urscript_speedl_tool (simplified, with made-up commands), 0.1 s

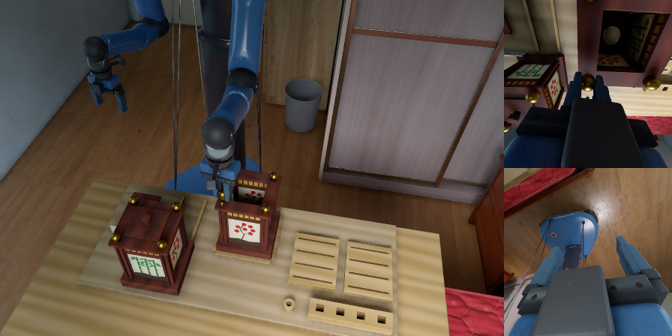R -497 968 1230, 0 100 0, -92 0 40, 94. L -82 922 783, 0 100 0, 94 0 -35, 23. Base. Camera 1940, 0 72 69, 100 0 0

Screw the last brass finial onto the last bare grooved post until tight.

right: speedl(in_tool([0.000, 0.000, 0.000, 0.00, 0.00, 0.00]), a=5)
right: rq_move(0)
left: speedl(in_tool([-0.043, 0.000, 0.005, 0.00, 0.00, 0.00]), a=5)
left: rq_move(254)
set_base([0.000, 0.000, 0.00])
